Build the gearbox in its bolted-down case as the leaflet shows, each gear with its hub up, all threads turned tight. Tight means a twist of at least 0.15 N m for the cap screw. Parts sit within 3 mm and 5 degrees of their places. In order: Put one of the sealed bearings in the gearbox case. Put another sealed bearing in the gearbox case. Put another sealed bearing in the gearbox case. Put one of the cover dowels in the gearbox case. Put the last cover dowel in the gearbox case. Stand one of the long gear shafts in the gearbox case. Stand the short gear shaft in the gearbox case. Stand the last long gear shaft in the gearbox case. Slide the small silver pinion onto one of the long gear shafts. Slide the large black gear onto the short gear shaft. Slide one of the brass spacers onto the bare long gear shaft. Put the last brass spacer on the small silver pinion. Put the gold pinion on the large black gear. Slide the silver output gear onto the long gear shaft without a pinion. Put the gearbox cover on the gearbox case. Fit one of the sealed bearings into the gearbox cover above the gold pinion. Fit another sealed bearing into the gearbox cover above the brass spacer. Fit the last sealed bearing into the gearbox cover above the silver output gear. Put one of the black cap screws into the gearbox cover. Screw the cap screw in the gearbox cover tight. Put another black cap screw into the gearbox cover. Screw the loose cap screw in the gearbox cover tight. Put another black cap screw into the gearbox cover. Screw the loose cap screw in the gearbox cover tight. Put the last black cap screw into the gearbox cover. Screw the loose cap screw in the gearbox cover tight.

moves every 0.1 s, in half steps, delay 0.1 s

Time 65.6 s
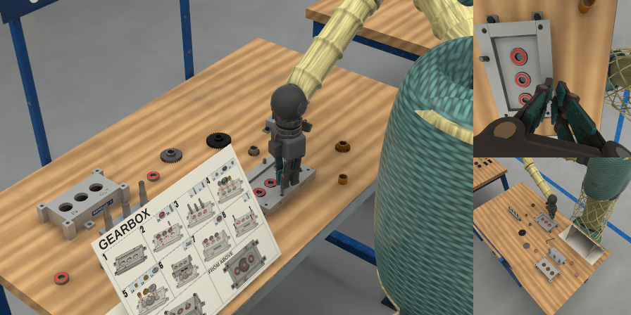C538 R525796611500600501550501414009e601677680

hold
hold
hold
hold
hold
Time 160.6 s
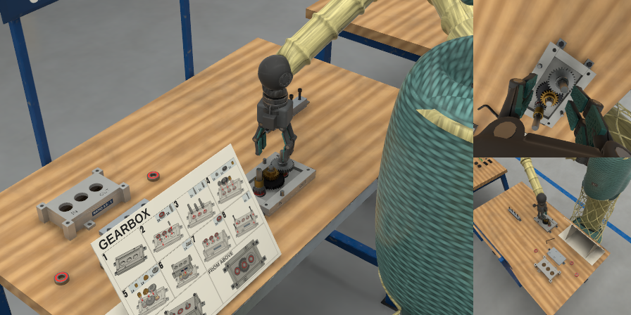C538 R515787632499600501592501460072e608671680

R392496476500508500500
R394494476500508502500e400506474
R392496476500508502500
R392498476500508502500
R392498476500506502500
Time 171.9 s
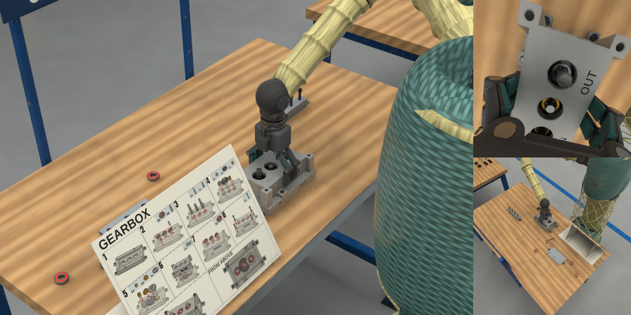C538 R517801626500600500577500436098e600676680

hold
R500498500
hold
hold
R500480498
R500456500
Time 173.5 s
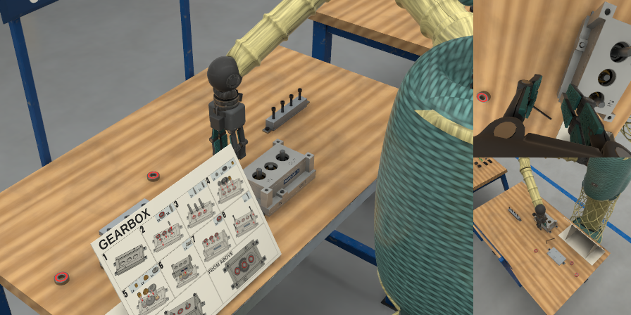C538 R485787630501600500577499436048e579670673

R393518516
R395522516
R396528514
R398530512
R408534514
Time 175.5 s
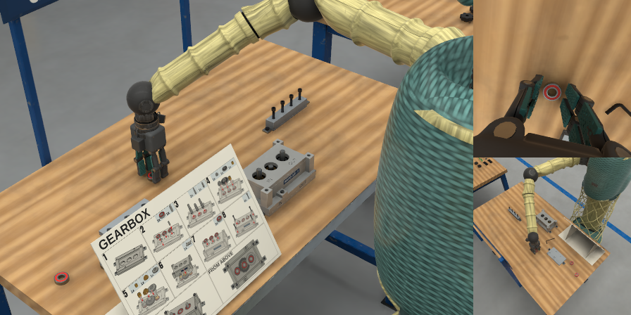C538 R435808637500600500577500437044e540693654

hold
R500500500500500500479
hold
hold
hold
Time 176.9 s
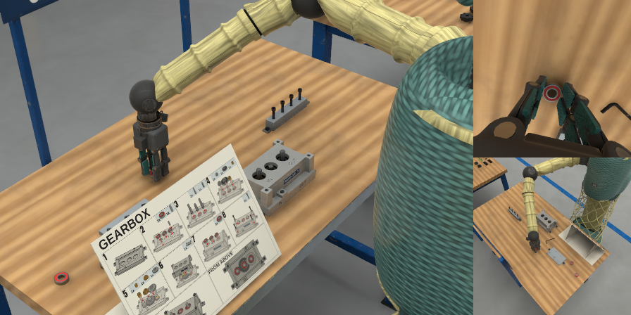C538 R440804636500600501577501437032e545687658

R601462483
R605460482
R607462482
R607460482
R607460482e587466534
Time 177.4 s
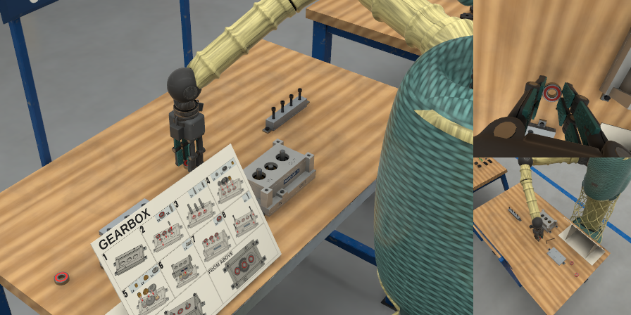C538 R467794632499600501577502437032e567673669

R605460482e585472530
R607462482e588472526
R607462482e588472522
R605462482e590478520
R605466482e592484519
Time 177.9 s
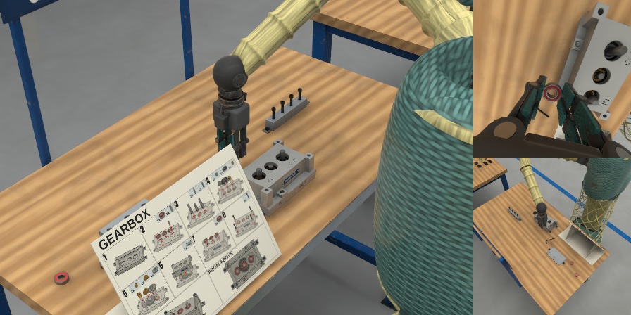C538 R496783627499600501577502436032e592666676

R595490483e577498515
R576516487e555512512
R545536493
R519538496
R504526498
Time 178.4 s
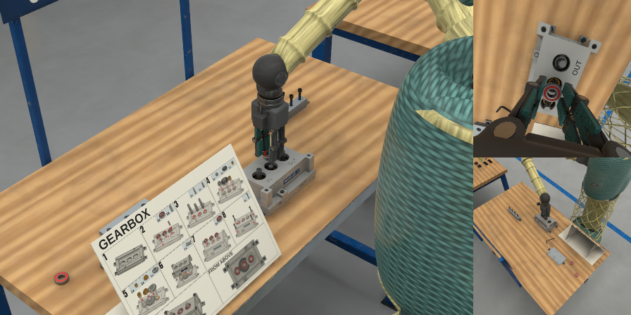C538 R515784624499600501577501437032e604667679

hold
hold
hold
hold
hold
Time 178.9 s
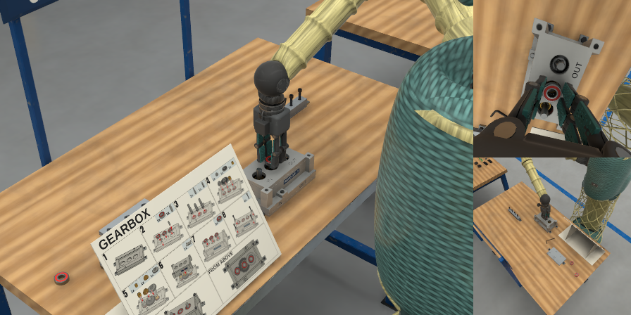C538 R516788624500600501577501437032e603669679

hold
R500498498
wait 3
R500504498
R500508498
R500508500
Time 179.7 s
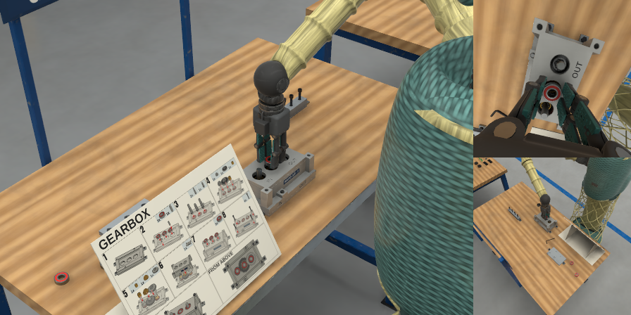C538 R515788624500600501577501437032e603669679

R498508500
R500508498
R500506498
R500504498
R500504500
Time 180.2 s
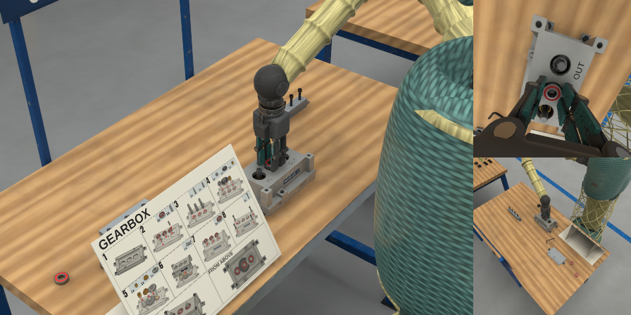C538 R515790624500600501577501437032e602670679

R500506500
R500506498
hold
hold
hold
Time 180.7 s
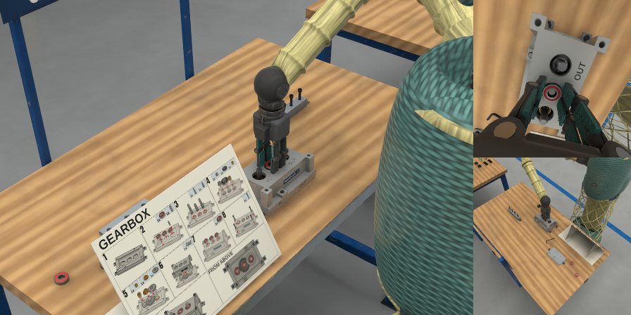C538 R515791624500600501577501437032e601670679

R500500500500500500510
R500500500500500500508
hold
hold
hold
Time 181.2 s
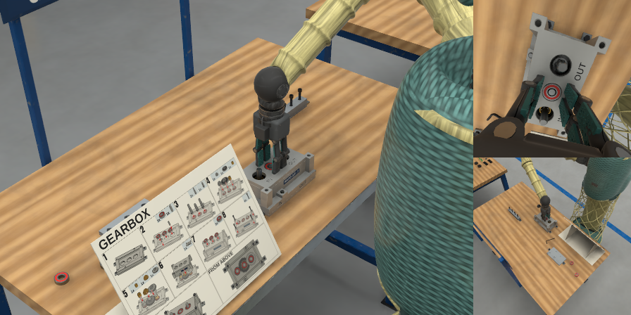C538 R515792624500600501577501437040e601670679

hold
R498478498
R491456495500500500508
R470446484
R443454473
R420480465
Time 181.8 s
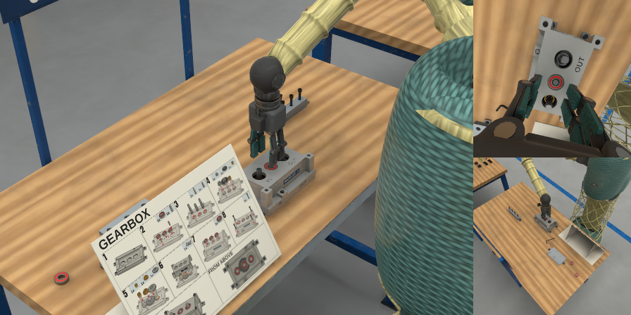C538 R511783622499600501577501437048e601666678

R406504461e398502474
R404516459
R404518459
R404518457
R405518455
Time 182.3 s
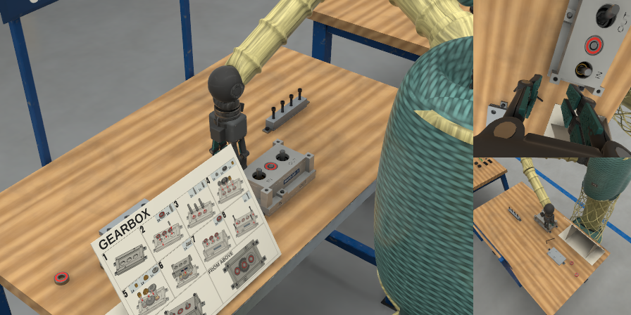C538 R484785610500600501577500436048e569666668

R405518455
R409520451
R411518448
R412518444
R414518440
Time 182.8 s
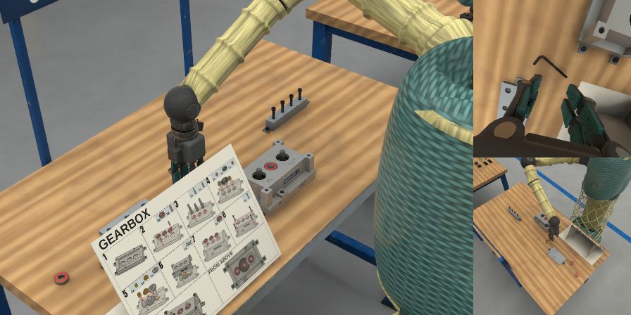C538 R459790597500600500577500437048e545672655

R417518436e422532443
R421518433e426534441
R424520429
R426520427
R428518425
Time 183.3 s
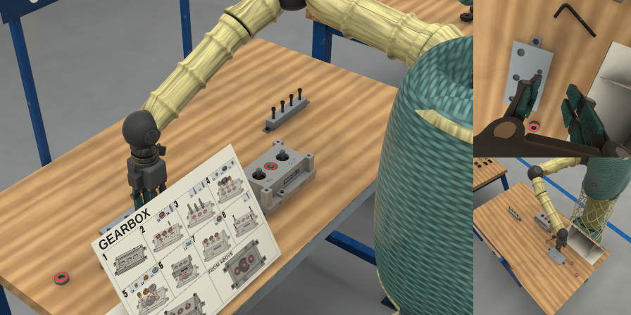C538 R437795578500600500577500437048e525680638

R428518423
R428518425
R433518432
R442514441
R457510455
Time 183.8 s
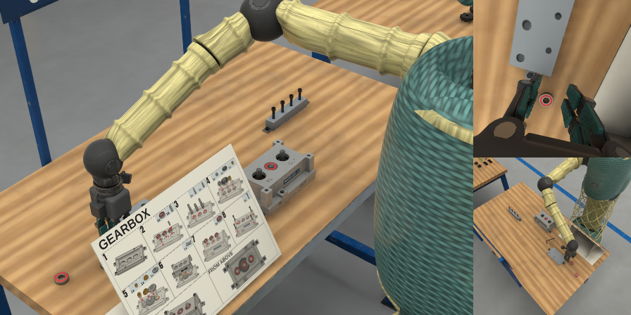C538 R421799560500600500577500436048e512688621

R469508470
R483504486
hold
hold
hold
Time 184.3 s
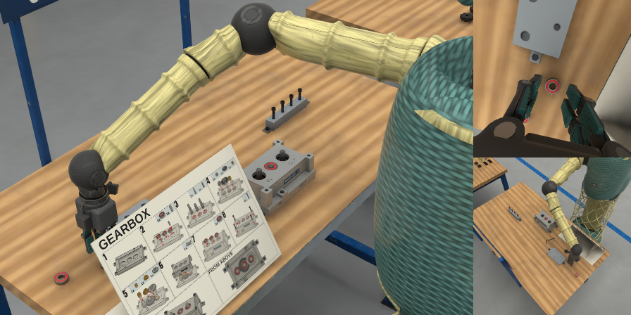C538 R415800555500600501577501436048e507692613

hold
R500516498500500500496
R502530498
R502536498
R500528500
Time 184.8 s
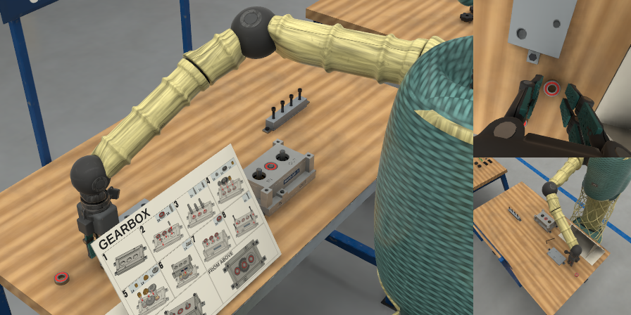C538 R415805554500600501577501437044e507694613

R502520500
R502512500
hold
hold
R498498500500500500479
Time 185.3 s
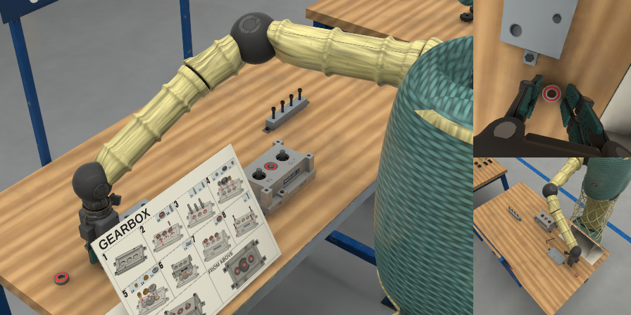C538 R416809554500600500577501437044e506697612

hold
R500500500
hold
hold
hold
R511484507
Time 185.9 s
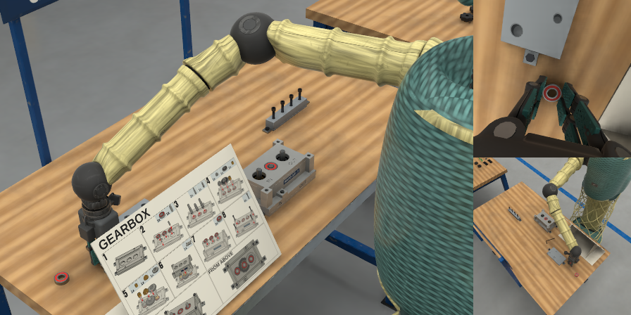C538 R415808554500600500577500437031e506697612

R524468519
R546460539
R566464556
R577466567
R583468570
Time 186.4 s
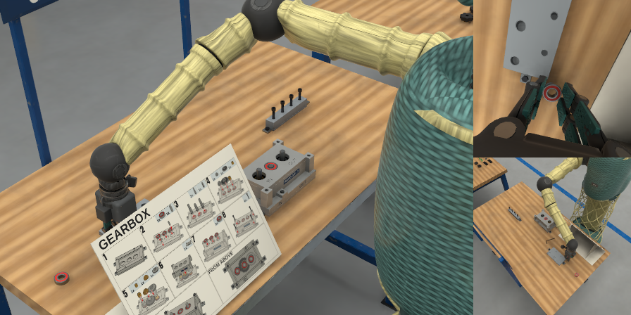C538 R429800566499600501577501437031e516686627

R585468570
R583466570
R581466570
R583468570
R583468570
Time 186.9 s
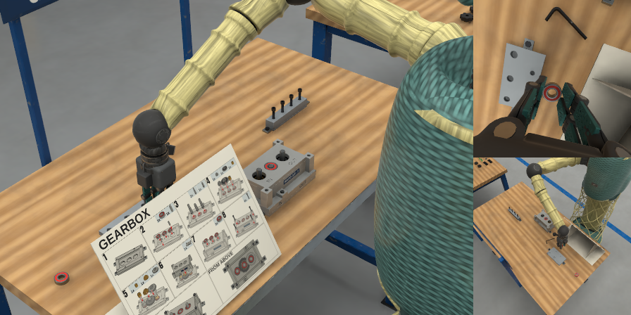C538 R451791585499600500577501437031e535674648

R583466570
R583466570
R583466570
R583468568
R583466566
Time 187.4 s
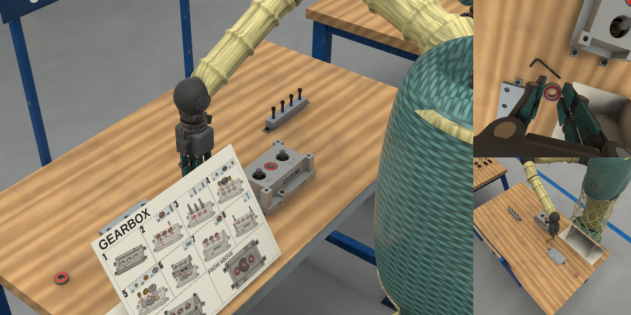C538 R473782604499600500577501437031e560666663

R590466559
R595468547
R601470530
R603474514
R586502504e572504522
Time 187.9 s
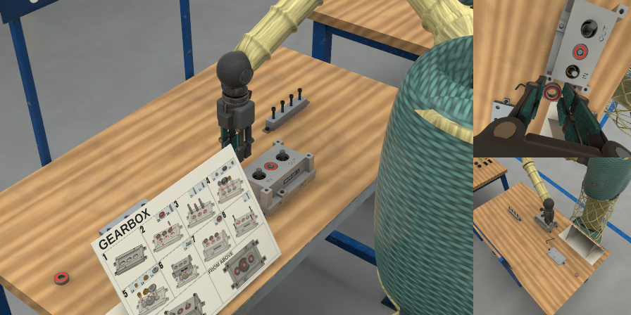C538 R496774614499600500577501437031e582661672

R563530497e540522517
R532546498
R510542499
R502524498
R500506498
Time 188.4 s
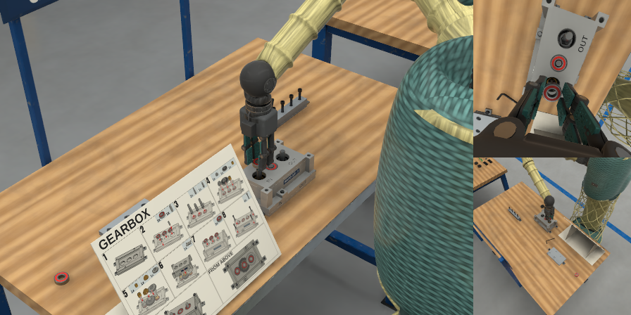C538 R507783614500600500577500437031e591665676

hold
hold
hold
hold
hold
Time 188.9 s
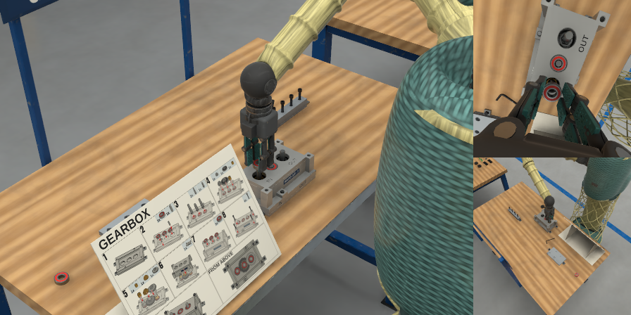C538 R507783614500600500577500437031e591665676

hold
hold
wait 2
R500502498
R500506498
R500508500
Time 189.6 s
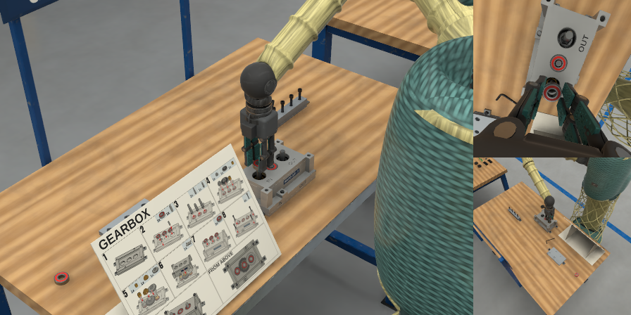C538 R507783614500600501577501437031e591665676

R500508500
R500508500
R500508498
R500506498
R500506500
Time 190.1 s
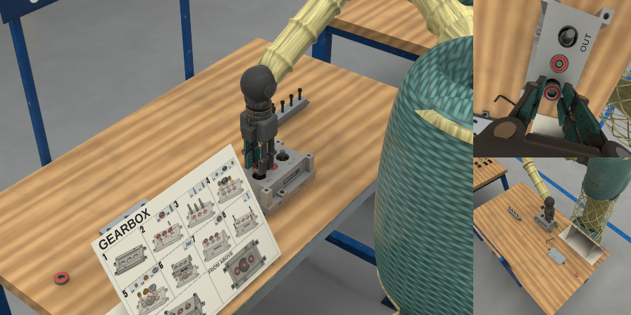C538 R507785614500600500577500437031e590666676

R500506500
R500506500
R500508498
R500510498
R500510500
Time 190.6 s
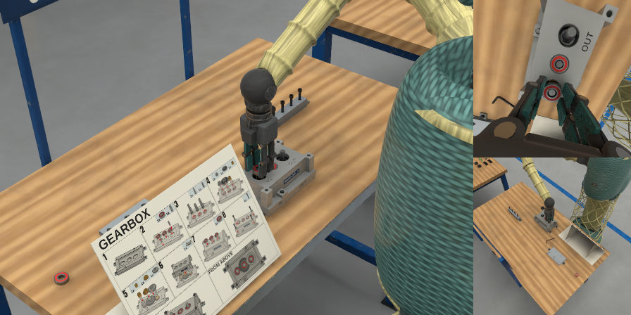C538 R507787614500600500577500437031e590667676

R498508500
R498508498
R500510498
R500510498
R500510500
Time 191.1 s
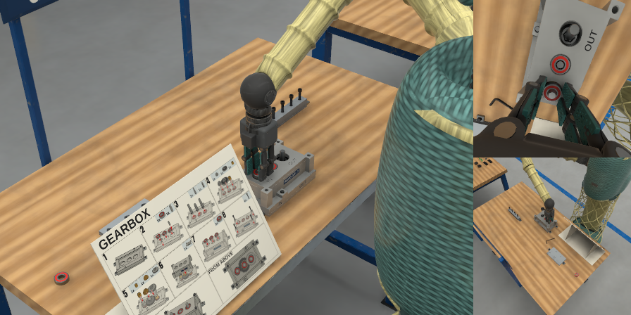C538 R507790614500600501577501437031e588668676

R500508500
hold
hold
hold
R500500498500500500510
R500500498500500500508
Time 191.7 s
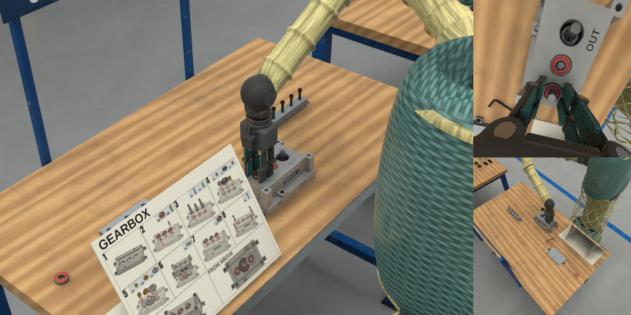C538 R507791614500600501577501437033e588669676

hold
hold
hold
hold
R500476500
R496452500
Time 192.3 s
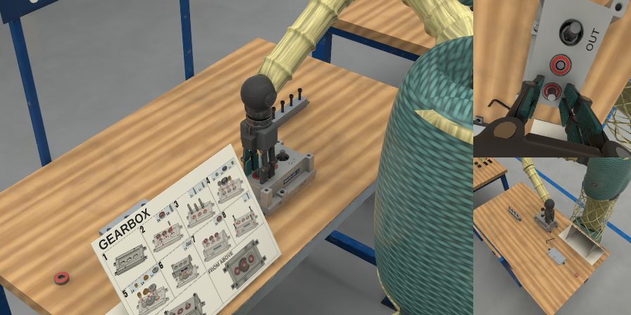C538 R507790615500600501577501437039e589668676

R473442503
R445450506500500500508
R415478500e442494481
R398504490e414510474
R397518472e401514467
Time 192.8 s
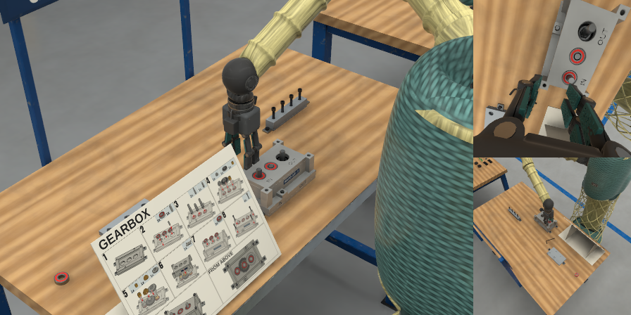C538 R491781614500600500577500437047e578664672

R403520455e398516460
R408518439e397518454
R413518430
R416520428
R416520428
